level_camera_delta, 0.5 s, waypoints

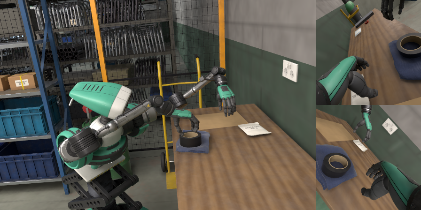R 87 502 1117, 20 98 0, 93 -19 31, 41, tips 15 19 125, 21 75 126, 4 74 126, -13 75 121, -28 77 109. L 305 507 1343, 0 100 1, -15 -1 99, 77, tips 15 -1 124, 21 -93 126, 4 -93 125, -13 -93 121, -27 -94 107. Camera 642, -3 31 95, 100 10 0

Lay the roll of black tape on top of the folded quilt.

R494499482499500500501t500499500i500501500r500501500l500501500 L500500500500500500501t499500500m500501500r500500500l500501500
